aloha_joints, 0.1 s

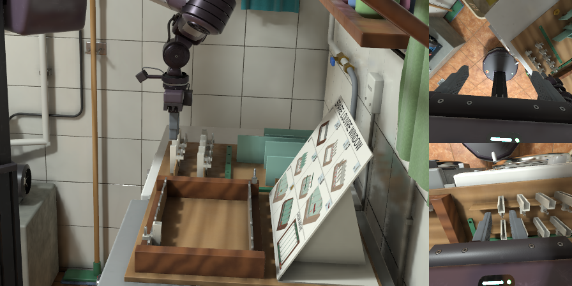R joints 52 68 -83 125 -73 -28 7, 302 -247 127, 0 0 -100, 70 71 0, 30. L joints 135 12 -115 88 -78 44 162, 481 35 479, 0 0 -100, 0 -100 0, 110. Torso joints 915. Base. Camera -783 -1547 669, 65 69 -32, 73 -68 4
[2.362, 0.202, -2.010, 1.543, -1.358, 0.775, 2.819, 1.00, 0.905, 1.182, -1.456, 2.180, -1.274, -0.485, 0.120, 0.27, 0.915, 0.000, 0.000, 0.000]

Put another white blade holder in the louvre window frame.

[2.362, 0.202, -2.011, 1.542, -1.358, 0.775, 2.819, 1.00, 0.888, 1.176, -1.464, 2.159, -1.247, -0.499, 0.097, 0.27, 0.915, 0.000, 0.000, 0.000]
